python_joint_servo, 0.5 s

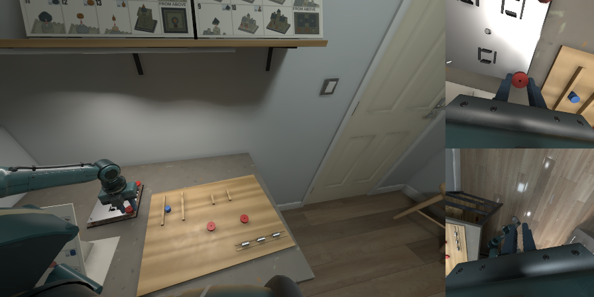R joints 101 102 -86 120 -85 104 -132, 286 -467 281, 0 -1 -100, -50 -87 1, 12. L joints 76 90 -108 101 83 -60 -132, 316 502 47, -1 0 -100, 58 -82 -1, 32. Torso joints 446. Base. Camera 112 29 591, 77 27 -58, 33 -94 0
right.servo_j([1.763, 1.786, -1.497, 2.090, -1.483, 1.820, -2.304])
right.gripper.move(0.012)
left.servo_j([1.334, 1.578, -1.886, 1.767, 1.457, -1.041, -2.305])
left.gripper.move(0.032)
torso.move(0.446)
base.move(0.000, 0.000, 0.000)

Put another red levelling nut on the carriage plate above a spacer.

right.servo_j([1.763, 1.784, -1.497, 2.089, -1.483, 1.820, -2.303])
left.servo_j([1.305, 1.573, -1.859, 1.761, 1.460, -1.037, -2.795])
left.gripper.move(0.021)
